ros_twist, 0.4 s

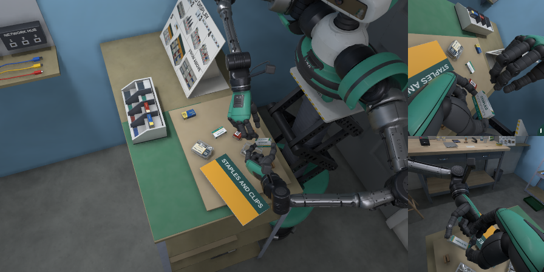R 374 154 1072, -40 29 -87, 66 75 -5, 26, tips 15 26 125, 24 67 126, 6 67 126, -10 40 66, -21 39 60. L 351 190 1019, -67 -73 -9, -67 56 49, 31, tips 15 -15 124, 15 -77 125, 7 -45 63, -11 -43 56, -22 -42 51. Base. Camera 756 674 1926, -21 -53 -82, -94 34 3

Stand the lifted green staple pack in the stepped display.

right_twist: {linear: {x: -0.006, y: 0.021, z: 0.018}, angular: {x: 0.06, y: 0.03, z: 0.08}}
right_gripper: {position: 0.026}
right_thumb: {thumb_x: 0.000, thumb_y: 0.000, thumb_z: 0.000}
right_index: {index_x: 0.000, index_y: 0.000, index_z: 0.000}
right_middle: {middle_x: 0.000, middle_y: 0.000, middle_z: 0.000}
right_ring: {ring_x: 0.000, ring_y: 0.000, ring_z: 0.000}
right_little: {little_x: 0.000, little_y: 0.000, little_z: 0.000}
left_twist: {linear: {x: -0.005, y: -0.007, z: 0.021}, angular: {x: -0.08, y: 0.43, z: 0.12}}
left_gripper: {position: 0.016}
left_thumb: {thumb_x: 0.000, thumb_y: 0.000, thumb_z: 0.000}
left_index: {index_x: 0.000, index_y: 0.000, index_z: 0.000}
left_middle: {middle_x: 0.000, middle_y: 0.000, middle_z: 0.000}
left_ring: {ring_x: 0.000, ring_y: 0.000, ring_z: 0.000}
left_little: {little_x: 0.000, little_y: 0.000, little_z: 0.000}
cmd_vel: {linear: {x: 0.000, y: 0.000}, angular: {z: 0.000}}
